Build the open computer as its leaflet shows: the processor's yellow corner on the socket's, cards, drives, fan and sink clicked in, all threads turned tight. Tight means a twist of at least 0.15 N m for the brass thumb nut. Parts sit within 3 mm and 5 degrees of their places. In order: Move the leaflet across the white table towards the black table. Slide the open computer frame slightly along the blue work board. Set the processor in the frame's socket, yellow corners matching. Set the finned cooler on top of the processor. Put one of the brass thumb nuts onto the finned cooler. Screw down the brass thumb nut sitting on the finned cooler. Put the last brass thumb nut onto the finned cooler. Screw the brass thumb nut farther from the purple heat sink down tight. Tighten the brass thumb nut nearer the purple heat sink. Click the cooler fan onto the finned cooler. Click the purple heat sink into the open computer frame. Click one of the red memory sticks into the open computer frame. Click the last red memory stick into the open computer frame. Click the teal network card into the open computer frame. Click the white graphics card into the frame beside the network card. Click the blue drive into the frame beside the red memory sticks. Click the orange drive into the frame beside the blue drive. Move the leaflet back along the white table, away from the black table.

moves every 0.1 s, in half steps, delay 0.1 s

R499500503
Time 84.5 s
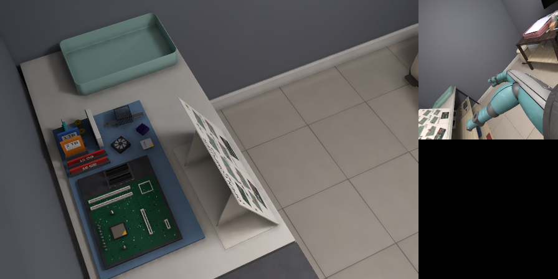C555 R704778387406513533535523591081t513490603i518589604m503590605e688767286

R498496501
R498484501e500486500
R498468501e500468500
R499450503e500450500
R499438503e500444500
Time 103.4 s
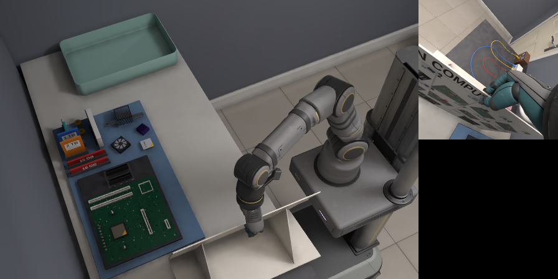C555 R522780379484591538519540411000t512532604i520541605m503544604e574728441

R515518465514500507500
R509512480
R505504491506500502500t506522490m500493496
R501500498
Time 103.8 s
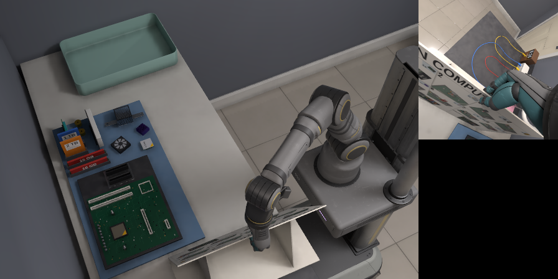C555 R524784372480587546518549415000t512532604i520541605m504544604e572730436

hold
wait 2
Rt503511496i499497499m500496498
Rt500499500i500501500m500499500
Rm500501500
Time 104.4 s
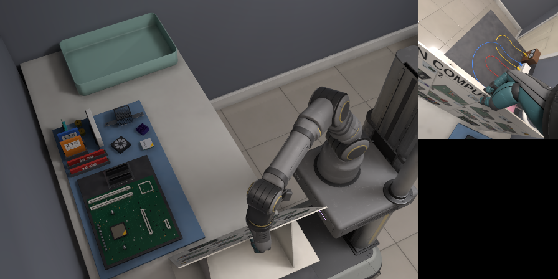C555 R525784372480586547518550415000t512532604i520542605m504544604e572731435

Rt500499500i500502501m500502500
Rt501499500i500503501m500503500
Rt501498500i500504501m500503500
Rt501493499i501513499m500509500
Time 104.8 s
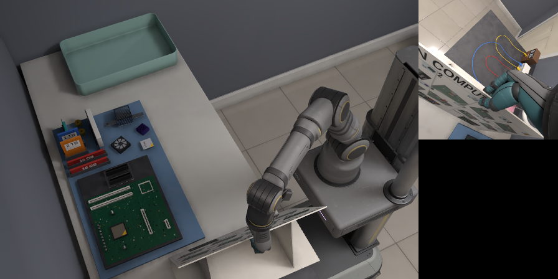C555 R525784372480586547517550415003t512529605i520544606m504547605e572731435

Rt500490500i501520498m501512501
Rt500493500i500520497
Ri499510498m501506500
Ri499500500m501501500
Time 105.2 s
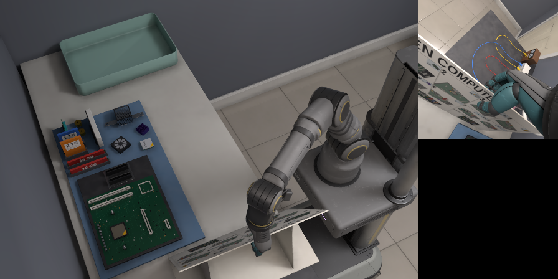C555 R525784372480586547517550415027t513521604i520563604m505559605e572731435

R499500502t500499500i500495501
Rm500499500
hold
hold
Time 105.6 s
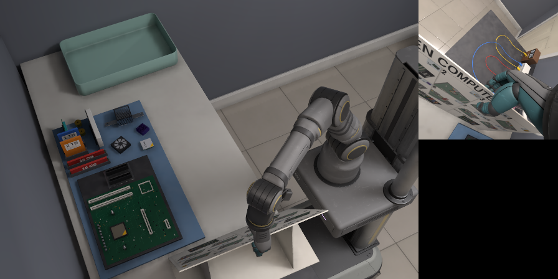C555 R525784372480586547517550415026t513520604i520559605m505559605e572731435

hold
R501486498
R503462492
R505434487
R504414484
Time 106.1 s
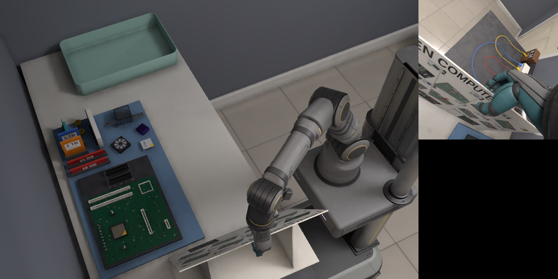C555 R525781371480586547517550415026t513520604i520559605m505559605e571731434

R484408496496510499500
R450414520491526497500
R413448547485542495500
R386496569481554495500
